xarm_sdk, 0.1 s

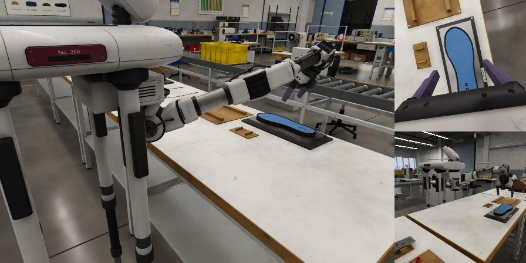R 881 -95 1014, -1 44 -90, 100 0 -1, 100. Base. Camera -129 -740 1320, 56 73 -39, 80 -60 2
arm.set_servo_cartesian([880.8, -95.1, 1014.2, -179.5, -26.3, 89.6])
arm.set_gripper_position(772)
base.move(0.0, 0.0, 0.0)

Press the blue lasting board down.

finish()
